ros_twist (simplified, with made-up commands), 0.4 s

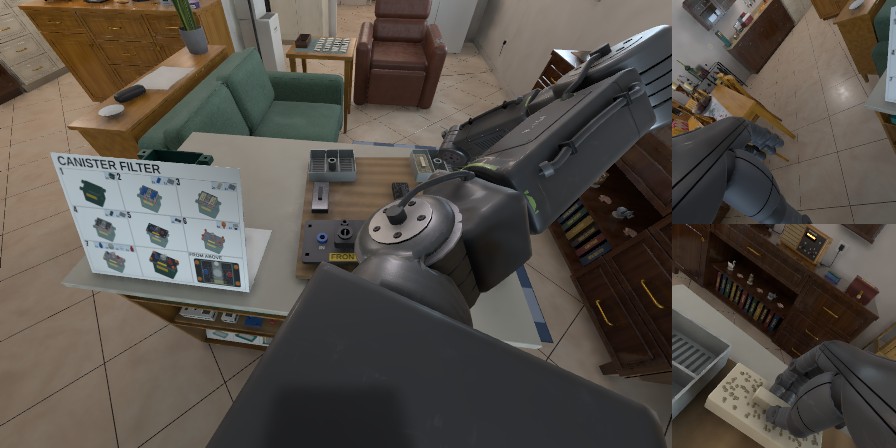R -4 -727 900, 10 -19 -98, -89 -45 0, 7, tips 13 30 104, 20 50 105, 5 49 106, -8 34 51, -18 33 45. L 514 241 1244, 0 0 -100, -100 0 0, 81, tips 13 10 103, 18 -89 104, 3 -90 105, -11 -90 102, -24 -88 86. Base. Head -63 52. Camera 85 -69 1404, 28 -55 -78, -89 -45 0

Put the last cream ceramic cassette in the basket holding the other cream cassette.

right_twist: {linear: {x: 0.068, y: -0.175, z: 0.082}, angular: {x: -0.03, y: -0.18, z: 0.00}}
right_gripper: {position: 0.000}
right_thumb: {thumb_x: 0.000, thumb_y: 0.000, thumb_z: 0.000}
right_index: {index_x: 0.000, index_y: 0.000, index_z: 0.000}
right_middle: {middle_x: 0.000, middle_y: 0.000, middle_z: 0.000}
right_ring: {ring_x: 0.000, ring_y: 0.001, ring_z: -0.007}
right_little: {little_x: -0.001, little_y: 0.000, little_z: -0.004}
left_twist: {linear: {x: -0.001, y: 0.002, z: 0.000}, angular: {x: 0.00, y: 0.00, z: 0.00}}
left_gripper: {position: 0.081}
left_thumb: {thumb_x: 0.000, thumb_y: 0.000, thumb_z: 0.000}
left_index: {index_x: 0.000, index_y: 0.000, index_z: 0.000}
left_middle: {middle_x: 0.000, middle_y: 0.000, middle_z: 0.000}
left_ring: {ring_x: 0.000, ring_y: 0.000, ring_z: 0.000}
left_little: {little_x: 0.000, little_y: 0.000, little_z: 0.000}
cmd_vel: {linear: {x: 0.000, y: 0.000}, angular: {z: 0.000}}
head: {pan: 0.00, tilt: 0.00}
